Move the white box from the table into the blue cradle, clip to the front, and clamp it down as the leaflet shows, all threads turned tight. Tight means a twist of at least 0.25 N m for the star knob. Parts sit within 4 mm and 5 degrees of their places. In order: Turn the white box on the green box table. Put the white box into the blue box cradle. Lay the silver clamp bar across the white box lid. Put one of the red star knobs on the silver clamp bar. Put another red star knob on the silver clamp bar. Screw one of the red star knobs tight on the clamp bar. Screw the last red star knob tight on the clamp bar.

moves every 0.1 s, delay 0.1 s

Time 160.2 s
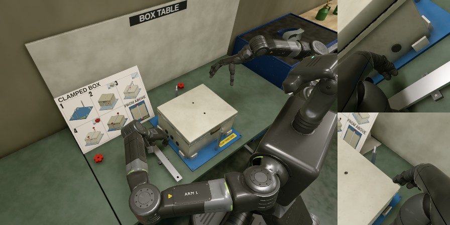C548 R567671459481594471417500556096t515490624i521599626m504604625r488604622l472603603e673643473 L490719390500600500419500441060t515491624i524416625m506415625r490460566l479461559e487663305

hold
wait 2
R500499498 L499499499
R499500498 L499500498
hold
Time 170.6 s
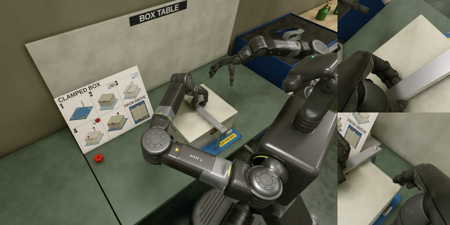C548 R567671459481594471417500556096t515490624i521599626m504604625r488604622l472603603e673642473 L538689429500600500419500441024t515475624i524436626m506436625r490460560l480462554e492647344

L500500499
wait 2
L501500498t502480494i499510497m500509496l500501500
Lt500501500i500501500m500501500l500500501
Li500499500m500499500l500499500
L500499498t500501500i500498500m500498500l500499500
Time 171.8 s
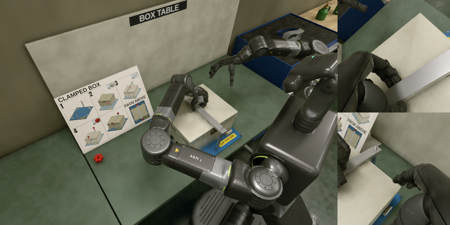C548 R567671458481594471417500556096t515490624i521599626m504604625r488604622l472603603e673642473 L538689429500600500419500442042t515483625i524426626m506427625r490460562l479462556e492647344

Lt500501500r500500502l500500502
Lr500500502
Lr500500502l500500502
L500495499r500500502
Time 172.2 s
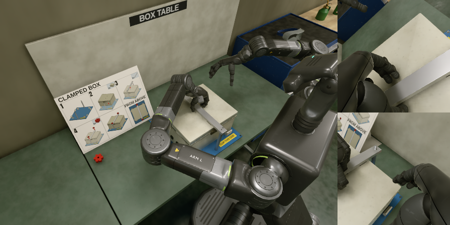C548 R567671459481594471417500556096t515490624i521599626m504604625r488604622l472603603e673642473 L538689429500600500419500442047t515484625i524422626m506423625r490460564l479462558e492647344

L500488499r500500502
L500476499l500499501e501486500
L501465498e502481501
L501467498e503482503
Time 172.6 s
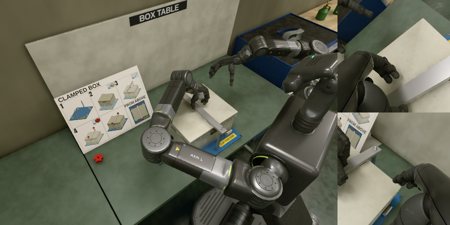C548 R567671459481594471417500556096t515490624i521599626m504604625r488604622l472603603e673642473 L538679429500600500419500441046t515484625i524422626m506423625r490460566l478461560e492642345

L500482498e502490502
hold
hold
L500500499
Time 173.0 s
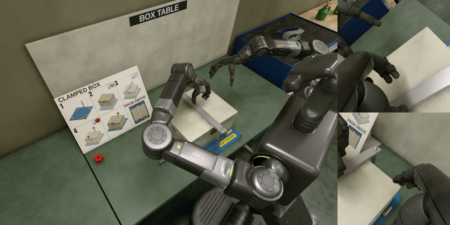C548 R567671459481594471417500556096t515490624i521599626m504604625r488604622l472603603e673642473 L538677429500600500419500441046t515484625i524422626m506423625r490460566l478461560e492640345

hold
hold
Rm500499500
Rt500499500i499505499m499485499r500492501l500498501
Ri497506498m500460487r500463495l502479507
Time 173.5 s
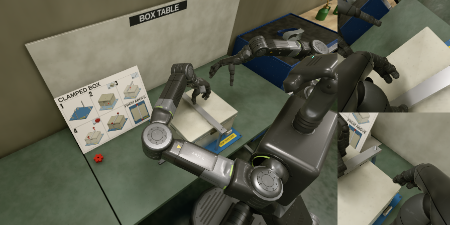C548 R567671459481594471417500556095t515490624i520601626m504599625r488602622l472603603e673642473 L538677429500600500419500441046t515484625i524422626m506423625r490460566l478461560e493640345

Rt500498499i495505498m501447464r501444473l506449497
Rm502460454r503450451l507440470
Rm501483466r500475457l504463452
Rm501496485
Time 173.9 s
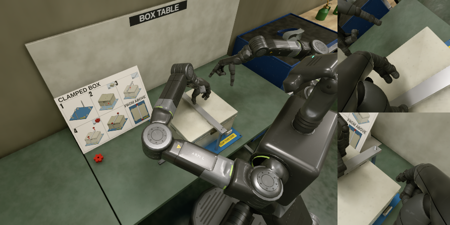C548 R567671458481594471417500556072t515488623i516605624m506544577r490540573l479537568e673642473 L538677429500600500419500442046t515484625i524422626m506423625r490460566l478461560e493640345

Rm501499495r501500491l500502485
Rr500501495l500501496
Rm500500499r500501496
Rr500500498 Lt500502500i499497500m500503499
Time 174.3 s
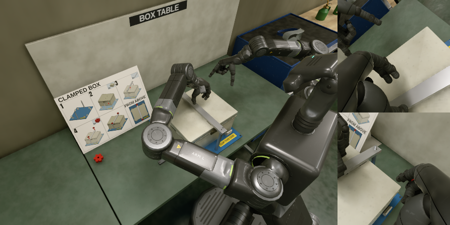C548 R567671459481594471417500556072t515488623i516606624m506543574r490540567l478539561e673642473 L538677429500600500419500442046t515484625i524422626m506423625r490460566l478461560e493640345

Rl500500499 Lt500510501i497488501m499517489
Lt500520501i495479500m499531470
Lt500524499i494478498m500528461
Lt500517497i494485497m501512467
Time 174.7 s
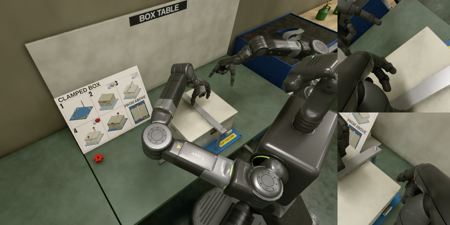C548 R567671459481594471417500556072t515488623i516606624m506543574r490540566l478539560e673642473 L538677429500600500419500441061t515503625i519401626m505454595r490460566l478461560e493640345

Lm501501482
Lm501501491
Lm500501495
Lt500501500
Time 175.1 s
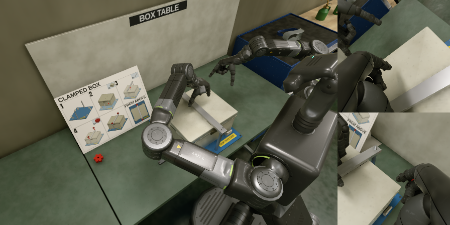C548 R567671459481594471417500556072t515488623i516606624m506543574r490540566l478539560e673642473 L538677429500600500419500441071t515512623i515396624m506456575r490460566l478461560e493640345

hold
R499499500t500510502i500497501 L497499497500499500500t500491501i500504501
R495499504501501499500t500516502i499491502 L489499494500496500500t500488501i500509501
R490499509502503499500t500516501i500489501 L479499490500491500500t500488501i500512501
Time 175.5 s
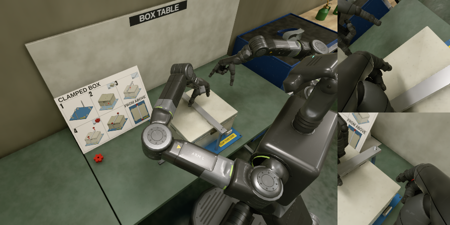C548 R566671460481594471417500556061t515497624i515601625m506543574r490540566l478539560e672642473 L537677428500600500420500440059t515504624i515403626m506456574r490460566l478461560e492640343

R484498515502505498500t500511500i500488500 L468499486500486500500t500489500
R481498520503506498500t500504500i500490500 L459499483500483500500t500494500i500503498
R479499523504507497500t500508500 L455499481500481500500t500495500i500499499e491496464
R478499524504507497500t500501500 L454499480500481500500i500503499e492497462
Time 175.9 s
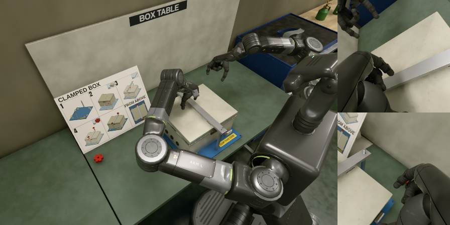C548 R559671468482596476422501563042t515508625i515587626m506543574r490540566l478539560e664639476 L521677422500600499436500423047t515495624i515410626m506456574r490460566l478461560e488640330

R478498524504507497500e475492506 L455499480500481500500t500495500i500504500e495498465
R478499525503507497500 L454500480500480500500t500499500i500501500e496499467
R477496526504508498500 L453496480501479501500i500501500
R478499526504508497500 L452500479500479500500
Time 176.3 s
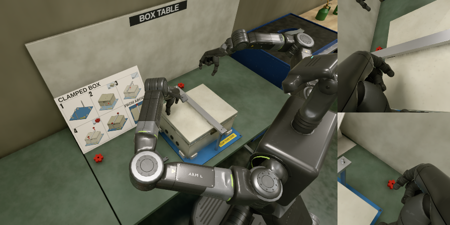C548 R549671479484597482429501570042t515508624i515586626m506543574r490540566l478539560e653635478 L502676414500600500461500408043t515492624i515413625m506456574r490460566l478461560e486639316

R477499526504508497500 L451500479500479500500
R475500527504508497500 L449499479500479500500
R475502528504508496500 L450498478500479501500e503497478
R476506528504508496500 L449499478500478501500e502496481
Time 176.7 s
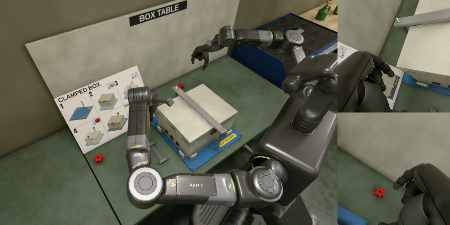C548 R539672491488599489437501578042t515508624i515586626m506543574r490540566l478539560e640633479 L480677406501600500491500400042t515492624i515414625m506456574r490460566l478461560e486639306

R477512526504508496500 L449499478500478501500e502497484
R479519524503508497500 L447499478500477500500
R483525520503507497500 L446498478500477500500
R487531516503506497500 L445500477500476501500
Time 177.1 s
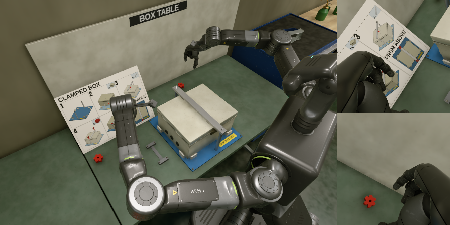C548 R529681503493600494447501585042t515508624i515586626m506543574r490540566l478539560e627634479 L455677395501600501527500404042t515492624i515414625m506456574r490460566l478461560e487639300

R490534511502505498500 L446503477499475501500
R493535509502505498500 L447509477499473501500e500498501
R494534507502504499500 L452521479500472501500
R495533507502504499500 L458533483500471501500
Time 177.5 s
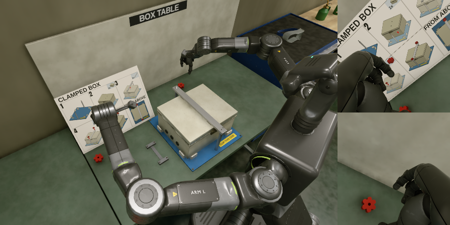C548 R526694506496600497452501588042t515508624i515586626m506543574r490540566l478539560e620639478 L436681387500600500558500418042t515492624i515414625m506456574r490460566l478461560e487639299

R495533506501503499500 L469544487500472500500
R495531506501503498500 L478548491500475501500
R496530506501503498500 L483550493500477501500e497512512
R496529506501503499500 L486548494500479501500e497512515
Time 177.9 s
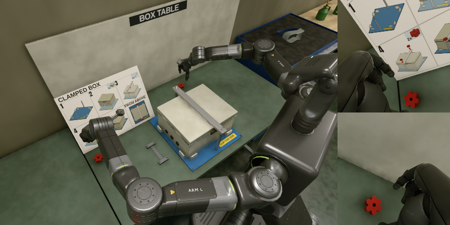C548 R524707509498600498456501590042t515508624i515586626m506543574r490540566l478539560e614645477 L424701382501600500584500445042t515492624i515414625m506456574r490460566l478461560e486645302

R497528505501503499500 L488544495500480501500
R497526504501503499500 L489540495500481501500
R497520503501502499500 L491531496500485501500
R498513503501501499500 L494520497500491500500
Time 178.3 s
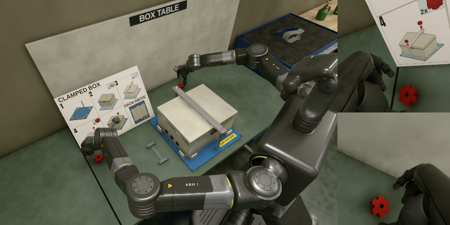C548 R522719511500600499460501592042t515508624i515586626m506543574r490540566l478539560e609651476 L419718381500600500595500469042t515492624i515414625m506456574r490460566l478461560e485651308

R500505501 L498509498500496500500
hold
hold
hold
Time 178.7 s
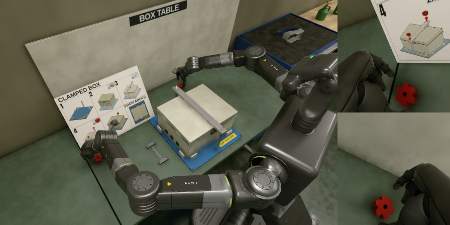C548 R522720511500600500460500592042t515508624i515586626m506543574r490540566l478539560e608651475 L418720380500600500596500472042t515492624i515414625m506456574r490460566l478461560e485652309

hold
R501499500
L502498501
L502498502
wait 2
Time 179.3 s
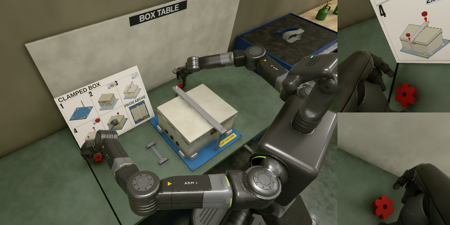C548 R522720511500600500460500592042t515508624i515586626m506543574r490540566l478539560e608652475 L418720381500600500596500472042t515492624i515414625m506456574r490460566l478461560e485652310

hold
R501502500t500503500i500498500 L502502499t500497500i500504500
R501507499t500504500i500496500 L502506499t500496500i500505500
R501512499 L502511500t500496500i500506500
R501513499t500504500i500496500 L502514500t500496500i500505500
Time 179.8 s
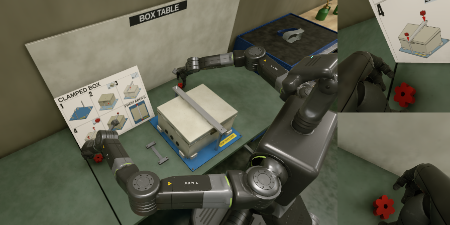C548 R522722511500600500460500592038t515511624i515584626m506543574r490540566l478539560e608653475 L419722381500600500596500472038t515490624i515418625m506456574r490460566l478461560e485653310

R501512500i500496500 L502512500t500497500i500505500
R501508499t500503500i500496500 L501508499t500497500i500505500
R501503500t500503500i500495500 Lt500496500i500505500
Rt500504500i500495500 Lt500496500i500505500
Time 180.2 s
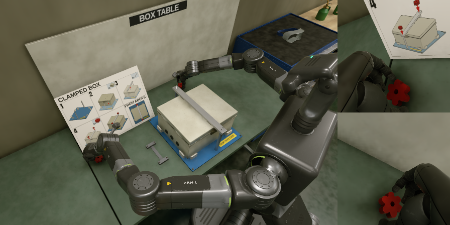C548 R522727511500600500460500592032t515514624i515579626m506543574r490540566l478539560e607655475 L419727381500600500596500472031t515486624i515424625m506456574r490460566l478461560e485655310

Rt500504500i500494500 Lt500496500i500505500
Rt500504500i500494500 Lt500496500i500505500
Rt500504500i500494500 Lt500496500i500505500
Rt500504500i500493500 Lt500496500i500505500
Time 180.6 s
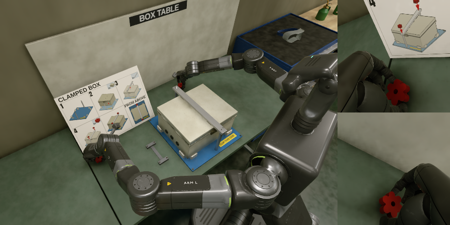C548 R522727511500600500460500592024t515519624i515572626m506543574r490540566l478539560e607655475 L419727381500600500596500472023t515481624i515430625m506456574r490460566l478461560e485655310

Rt500504500i500493500 Lt500499500i500501500
Ri500495498 Lt501493499i501507498m500500499r500500499l501500499
R501495499t500510498i501489497m500500498r500501498l501500498 L501495500t501486497i502513496m500500497r500500497l501500497
R501490499t501517496i502484495m500500497r500500497 L501490500t501483496i502517495
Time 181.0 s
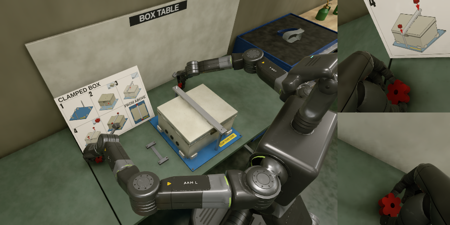C548 R522727511501600500460500592021t515520625i515568625m506544574r490540566l478539559e607655475 L419727381500600500596500472020t515479624i516432625m506456573r490460565l479461558e485655310

R501482500t501519495i502484495m500500497r500500497l501500497 L501482500t501483496i501515496m500500497r500500497l501500497
R502475500t502519496i503482495m500500497r500500497 L502476499t501483496i501516495m500500497r500500497e499488498
R502465499t501518496m500500497r500500497l501500498e503482502 L502476500m500500497r500500497l500500498
R501458499m500500497r500500497l501500498e501479501 L502480500m500500497r500500497l500500498
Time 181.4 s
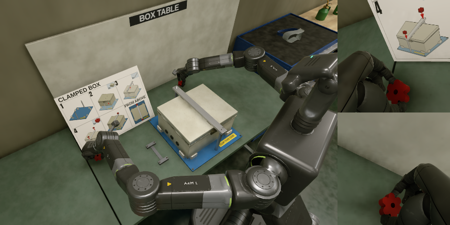C548 R522719511500600500460500592020t515521624i515568625m506544570r490540562l479539556e609650476 L419720381500600500596500472020t515479624i515432625m506456569r490460562l479461556e485651309

R501455500m500500497r500500497l500500498e502478500 L501483500
R501455500 L500482499i503516496m500500497r500499497l500499498
R501457499m500500497r500501497l500500498 L501484499
R501456499 L501484500m500500497l500499498
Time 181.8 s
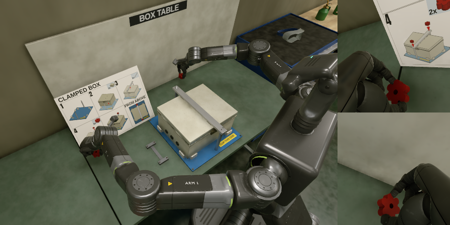C548 R522701511500600500460500592019t515521624i516568625m506544567r490540559l479539554e610641476 L419713381500600500596500472020t515479624i515432625m506456566r491460558l479460553e485648308

R501457500t503518496m500500497l500501498 L501484500m500499498r499499499
R501456500 L501483500
R501458499m500501498r499501499l500501499 L502484499
R501459499 L501484500i502517495r500499499l500499499
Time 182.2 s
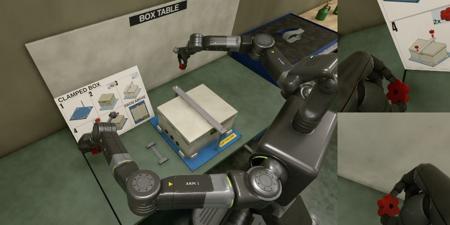C548 R522682511500600500460500592019t516521624i516567625m506544563r490541557l478541552e611634475 L419706381500600500596500472020t515478624i516432625m506455563r490459557l479459552e486646307

R501466500 L501487500
R501475500t501518496r500502499l500501499 L501490500
R501487500
hold
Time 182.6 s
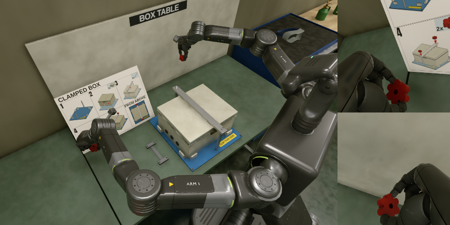C548 R522672511500600500460500592020t516521624i516567625m506545562r490543556l478541551e610629473 L419703381500600500596500472020t515478624i515432625m506455563r490458556l478458551e486645307

L501498500
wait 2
R502498500
B499500501
B492503510
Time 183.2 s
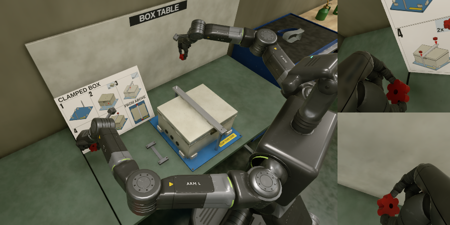C548 R522671511500600500460500592020t515521624i516567625m506545562r490543556l478542551e610629473 L419702381500600500596500472020t515478624i515432625m506455563r490458556l478458551e486645307

B479507527
B465511544
B455514556
B451515561
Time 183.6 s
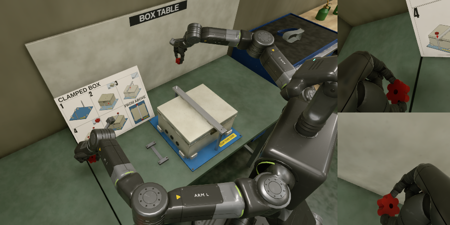C548 R513672494501600499451501587020t515521624i516567625m506545562r490543556l478542551e605629462 L423703354500600500598500481020t515478624i515432625m506455563r490458556l478458551e500644280

R501499498500501500500 B453514559
B461512550
B472509536
B486504517
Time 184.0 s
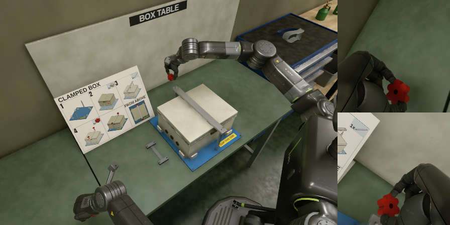C548 R504670459500600500438500579020t515521624i516567625m506545562r490543556l478542551e597630444 L438702306500600501600500498020t515478624i515432625m506455563r490458556l478458551e522645252

hold
hold
R499500501
hold
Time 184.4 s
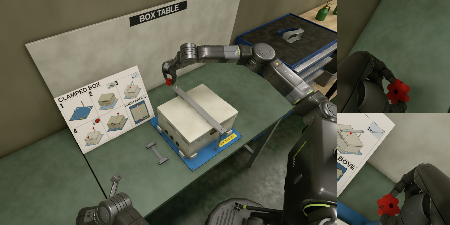C548 R502672458501600500437501578020t515521624i516567625m506545562r490543556l478542551e597630444 L439703304500600500600500499020t515478624i515432625m506455563r490458556l478458551e523645251

L504497496
hold
hold
hold
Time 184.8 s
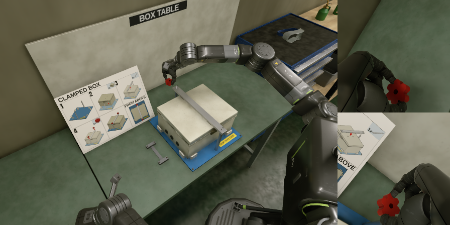C548 R503671456500600500437500578020t515521624i516567625m506545562r490543556l478542551e598629444 L439702303500600501600500499020t515478624i515432625m506455563r490458556l478458551e523645250

hold
hold
R503498500500498500500 L504488501
R504498501500497500500 L510479505500501500500
